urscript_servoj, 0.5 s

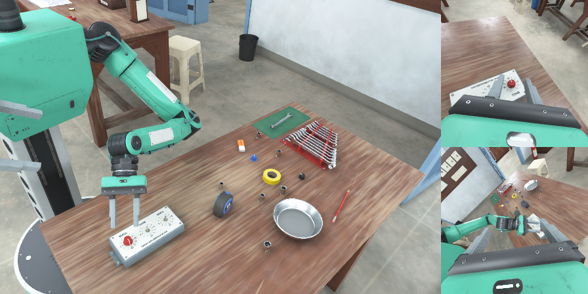R joints 52 46 -14 132 -83 80 26, 460 -154 391, 32 81 -49, 78 -52 -35, 110. L joints 41 23 -60 120 -155 71 33, 544 -47 99, 58 -52 -63, -68 -74 0, 45. Torso joints 652. Camera 1024 -305 789, -46 62 -63, 76 64 7
servoj([0.9074, 0.8088, -0.2409, 2.2984, -1.4481, 1.4013, 0.4589]) # right
rq_move(0) # right
servoj([0.7238, 0.4033, -1.0438, 2.1008, -2.7107, 1.2387, 0.5680]) # left
rq_move(150) # left
set_torso([0.652])

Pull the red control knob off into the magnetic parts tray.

servoj([0.6814, 0.3900, -1.0683, 2.0145, -2.7569, 1.1469, 0.5451]) # left
rq_move(162) # left
